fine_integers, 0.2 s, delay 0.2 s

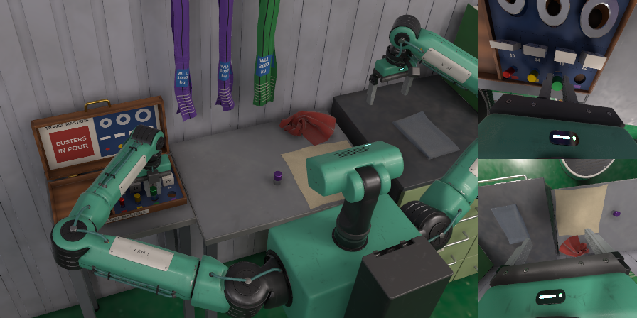R 442 -363 320, 0 0 -100, -1 100 0, 110. L 573 322 54, -1 0 -100, -7 -100 0, 21. Base. Camera -528 555 1282, 65 -30 -70, -40 -92 3
44199,-36297,31972,142,-31384,58,11000,57322,32208,5353,-31362,1039,114,2072,0,0,0

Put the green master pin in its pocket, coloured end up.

44193,-36295,31975,141,-31383,43,11000,57315,32083,5248,-31352,1040,114,39,0,17,-1
